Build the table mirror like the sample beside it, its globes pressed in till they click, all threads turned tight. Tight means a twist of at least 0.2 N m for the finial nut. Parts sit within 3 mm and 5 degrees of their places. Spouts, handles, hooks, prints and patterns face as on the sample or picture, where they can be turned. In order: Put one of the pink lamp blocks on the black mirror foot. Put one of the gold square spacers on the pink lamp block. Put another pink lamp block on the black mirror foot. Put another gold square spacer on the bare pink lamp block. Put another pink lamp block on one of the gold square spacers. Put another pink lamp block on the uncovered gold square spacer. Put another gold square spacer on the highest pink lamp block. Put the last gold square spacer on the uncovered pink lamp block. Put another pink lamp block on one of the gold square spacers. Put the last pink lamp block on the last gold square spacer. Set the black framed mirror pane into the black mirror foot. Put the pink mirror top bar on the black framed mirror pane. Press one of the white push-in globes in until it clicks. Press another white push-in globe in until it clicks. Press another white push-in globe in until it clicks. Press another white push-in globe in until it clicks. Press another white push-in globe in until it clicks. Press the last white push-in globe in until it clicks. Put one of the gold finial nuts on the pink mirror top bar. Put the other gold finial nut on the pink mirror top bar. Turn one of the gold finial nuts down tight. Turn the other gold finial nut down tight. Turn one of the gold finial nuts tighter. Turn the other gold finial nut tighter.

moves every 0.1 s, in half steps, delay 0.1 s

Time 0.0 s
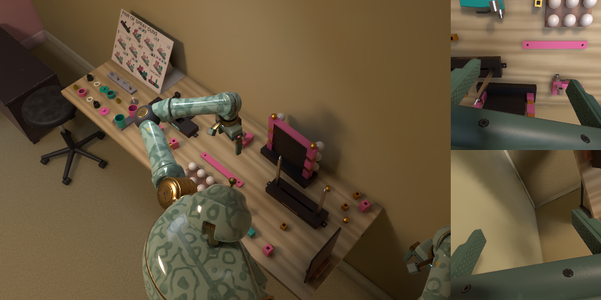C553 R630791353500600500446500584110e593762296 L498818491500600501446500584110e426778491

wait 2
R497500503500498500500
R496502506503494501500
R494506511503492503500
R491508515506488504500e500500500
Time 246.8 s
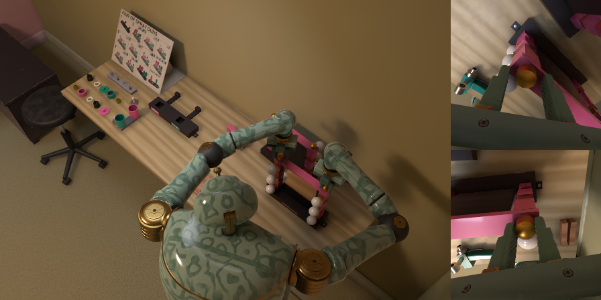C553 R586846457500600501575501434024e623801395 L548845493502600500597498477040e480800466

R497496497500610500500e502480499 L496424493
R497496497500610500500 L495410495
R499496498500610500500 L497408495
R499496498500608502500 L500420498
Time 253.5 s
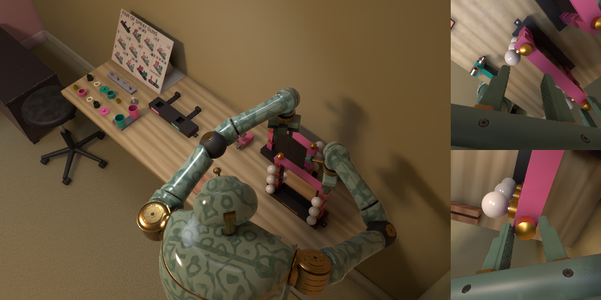C553 R587846457499600501523500597033e618816396 L548817493502600500597498477040e484783463

R499498498500500500467
hold
hold
hold
hold
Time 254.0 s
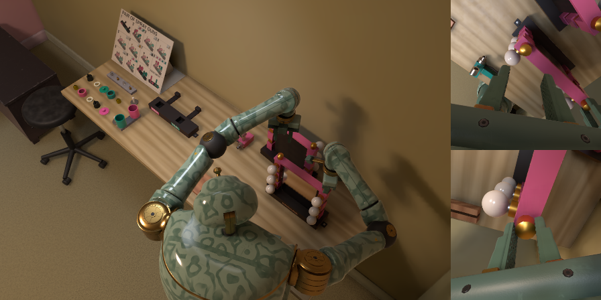C553 R587846457499600501522500597024e618816396 L548818493502600500597498477040e484783463

hold
R498500500500546500500e502494499
R498500500500590500500
R498500500500610500500
R499500498500610500500
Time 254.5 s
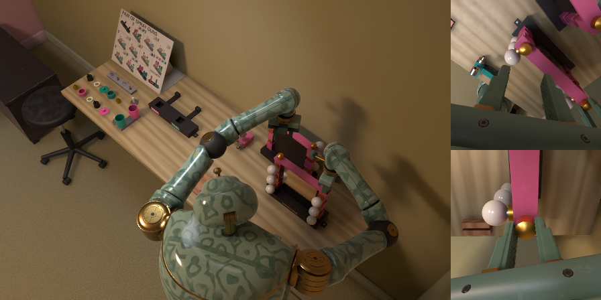C553 R587846457499600501560500580024e619815396 L548817493502600500597498477040e484783463

R499500498500610500500
R498500500500610500500e506476499
R498500500500610500500
R498500500500610500500
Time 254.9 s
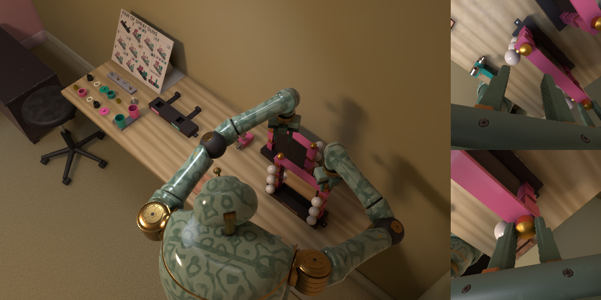C553 R587846457500600501599500513024e621808395 L548817493502600500597498477040e484783463

R498500500500612500500
R498500500500612500500
R498498500500610502500
R498498500500610502500
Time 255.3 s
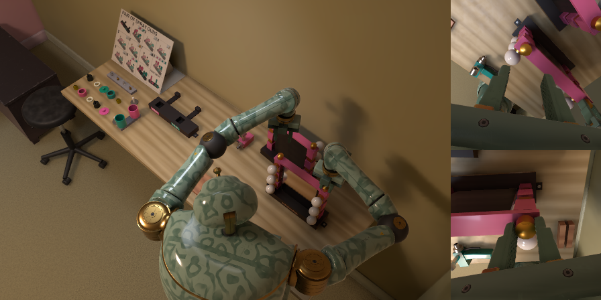C553 R586846457500600501578500438024e622802395 L548817493502600500597498477040e484783463

R498498500500610500500
R498498500500610500500
R498498500500610500500
R498498500500610500500
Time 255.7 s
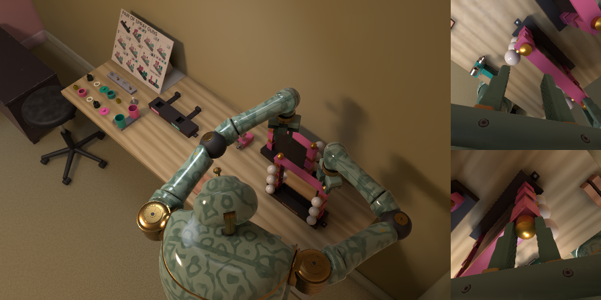C553 R586846457500600501510501400024e623797395 L548817493502600500597498477040e484783463

R498498500500610500500
R500498500500612500500
R500498500500612500500
R500498500500612500500
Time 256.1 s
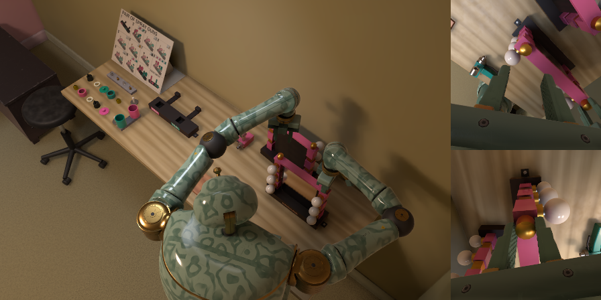C553 R586846457500600500435500424024e623791395 L548817493502600500597498477040e484783463

R500498500500612500500
R500498500500612500500
R500498500500612500500
R500498498500612500500
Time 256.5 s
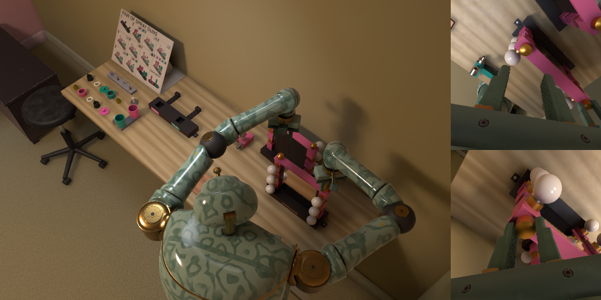C553 R586846458500600500400500493024e623786395 L548817493502600500597498477040e484783463

R500498498500614500500
R500498498500614500500
R500498498500612500500
R500498498500612498500
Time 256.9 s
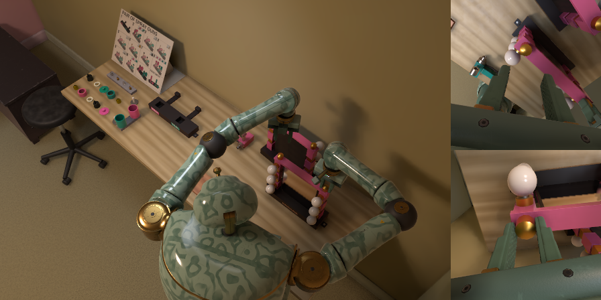C553 R587846457499600500426500567025e622781395 L548817493502600500597498477040e484783463

R499498498500612498500
R499498498500606500510
R498498500500568500508
R500498500500528500500
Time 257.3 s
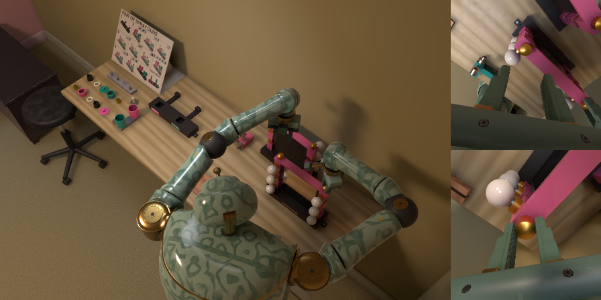C553 R587846457499600500492500600034e621776395 L548817493502600500597498477040e484783463

hold
R500500498
hold
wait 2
R498498500500458500500
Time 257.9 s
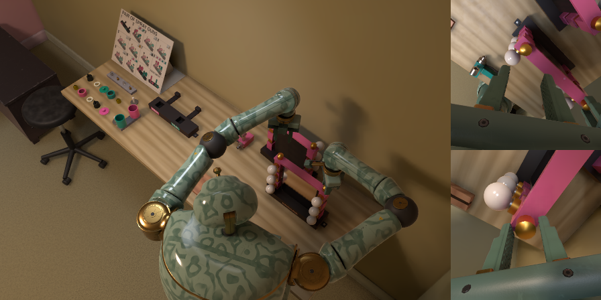C553 R587846457500600500497500600033e621775395 L548817493502600500597498477040e484783463

R498498500500416500500
R500500500500398500500
R500500500500398500500
R498500500500398500500
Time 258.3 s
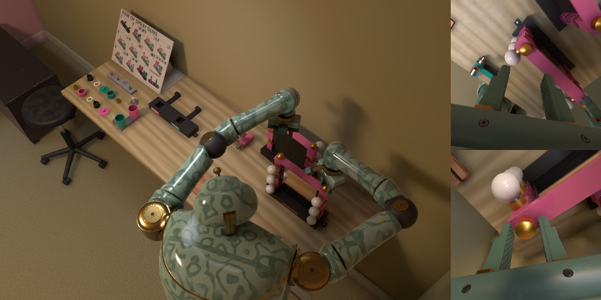C553 R587846457500600500452500587033e622779395 L548817493502600500597498477040e484783463

R498498500500398500500
R498498500500396500500
R500498500500396500500
R500500500500396500500
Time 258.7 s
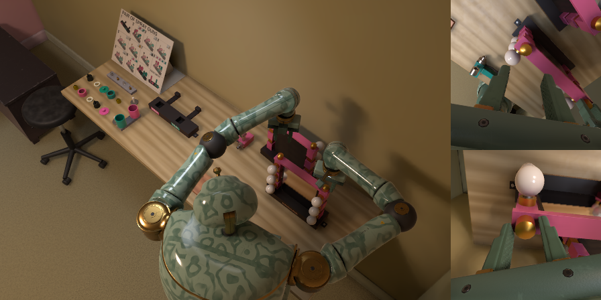C553 R586846458500600500405500531033e622784395 L548817493502600500597498477040e484783463

R499500498500398500500
R499500498500398500500
R498498500500398500500
R498498500500398500500
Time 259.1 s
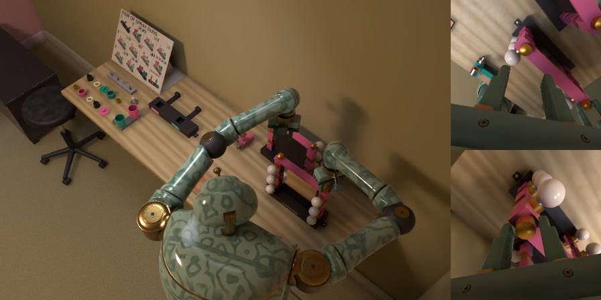C553 R586846457500600500409500458033e623788395 L548817493502600500597498477040e484783463

R499500498500404500500
R499500498500438500500
R498500500502476500500
hold
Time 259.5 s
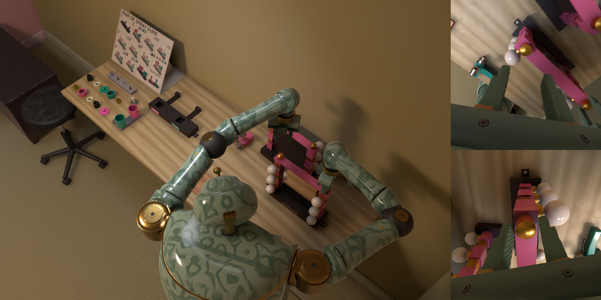C553 R586846457500600500451500413033e623792395 L548817493502600500597498477040e484783463

R500498498500500500467
R500498498
hold
hold
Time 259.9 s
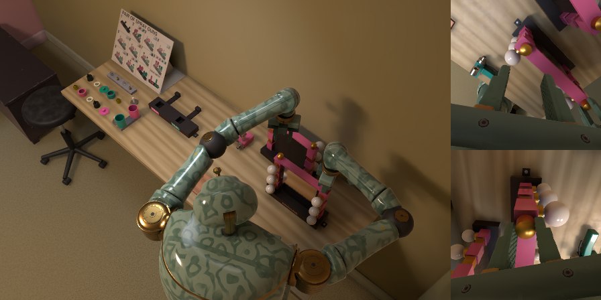C553 R586846457500600500453500412024e623793395 L548817493502600500597498477040e484783463

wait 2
R500500500500542500500
R500500500500582500500
R500498500500602500500
R500498500500602500500
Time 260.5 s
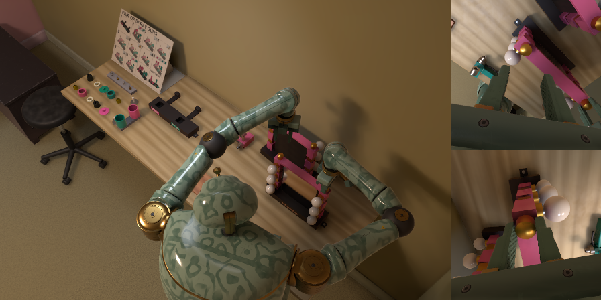C553 R586846457500600500431500428025e623791395 L548817493502600500597498477040e484783463

R500498500500604500500
R500498500500604500500
R500498498500604500500
R500498498500602500500
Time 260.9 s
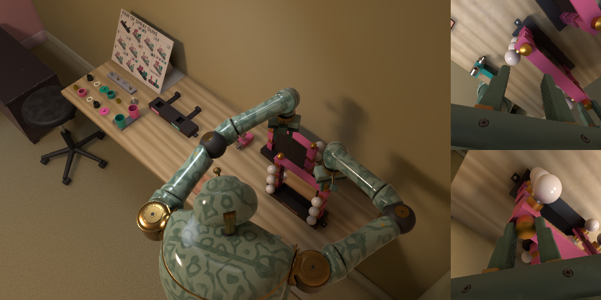C553 R587846458500600500400500493025e623786395 L548817493502600500597498477040e484783463

R500498498500604500500
R500498500500596500500
R500498500500562500500
R500498500500526500500
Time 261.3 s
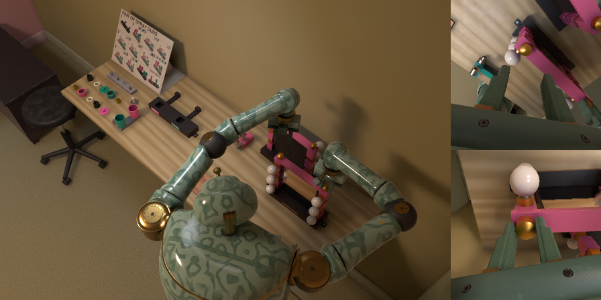C553 R587846457500600500420500560025e622782395 L548817493502600500597498477040e484783463

hold
hold
R499498498500500500517
hold
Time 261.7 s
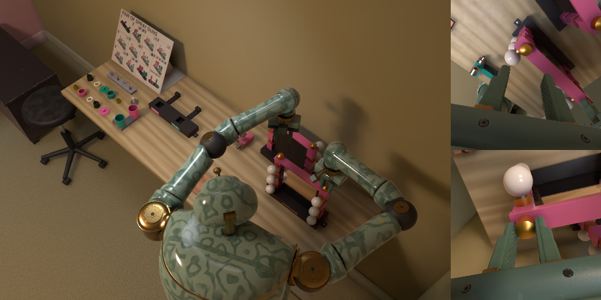C553 R587846457500600500427500568024e622781395 L548817493502600500597498477040e484783463

hold
hold
R500496500
R500484500
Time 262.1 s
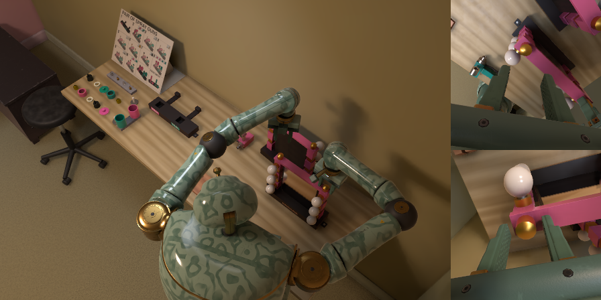C553 R587846457500600500427500568041e622781395 L548817493502600500597498477040e484783463

R498466500
R498444500
R499428498
R500414498
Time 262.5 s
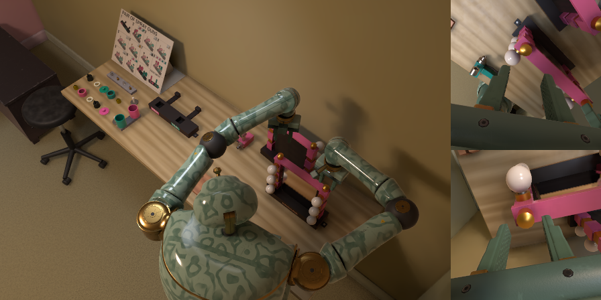C553 R587837457500600500427500568041e622777394 L548817493502600500597498477040e484783463

R500408500
R498418500
R498436500
R500464498
